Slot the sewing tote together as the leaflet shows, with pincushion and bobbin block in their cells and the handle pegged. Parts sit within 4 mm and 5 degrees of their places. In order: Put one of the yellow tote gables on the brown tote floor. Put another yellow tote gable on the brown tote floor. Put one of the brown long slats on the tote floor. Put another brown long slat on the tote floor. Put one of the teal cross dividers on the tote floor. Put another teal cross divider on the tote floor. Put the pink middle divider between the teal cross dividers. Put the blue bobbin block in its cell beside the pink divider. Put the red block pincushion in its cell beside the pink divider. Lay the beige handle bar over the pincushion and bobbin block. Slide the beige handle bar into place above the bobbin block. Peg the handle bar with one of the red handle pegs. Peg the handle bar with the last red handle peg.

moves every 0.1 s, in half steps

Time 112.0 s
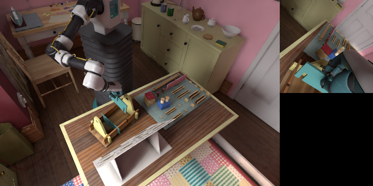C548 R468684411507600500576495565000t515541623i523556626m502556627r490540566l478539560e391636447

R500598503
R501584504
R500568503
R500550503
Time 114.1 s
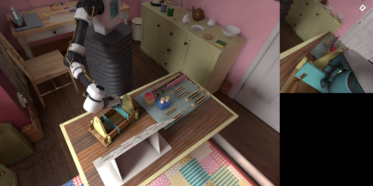C548 R467707410518597517565475572000t515541623i523556626m502556627r490540566l478539560e408652451

R500526503
R500528503
R501526501
R500524503
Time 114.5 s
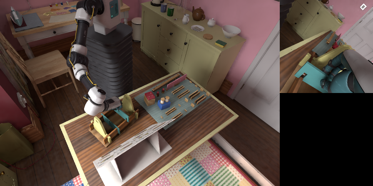C548 R467713410518597517565475572000t515541623i523556626m502556627r490540566l478539560e412654452

R500516503
R500506503
hold
R498496504
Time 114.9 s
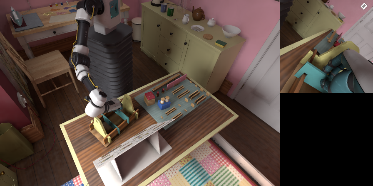C548 R467715410518597517565475572000t515541623i523556626m502556627r490540566l478539560e414655452

hold
hold
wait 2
R500498503
R500500503
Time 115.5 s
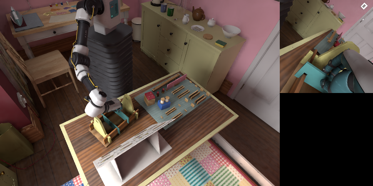C548 R467716410518597517565475572000t515541623i523556626m502556627r490540566l478539560e414655452

R501502504
R500502506
R498502504
R498504504
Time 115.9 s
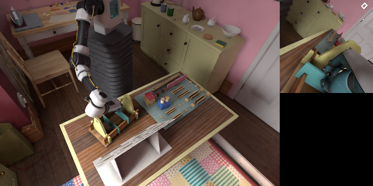C548 R467717410518597517565475572000t515541623i523556626m502556627r490540566l478539560e414655452

R500504503497500503500
R501506504
R501506504496500504500
R501508504496500504500
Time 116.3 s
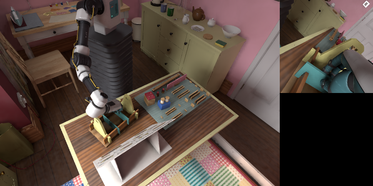C548 R467719410516597516566477572000t515541623i523556626m502556627r490540566l478539560e415656453

R500508503496500504500
R501508504497500503500
R501506504494500503500
R498506504494500503500
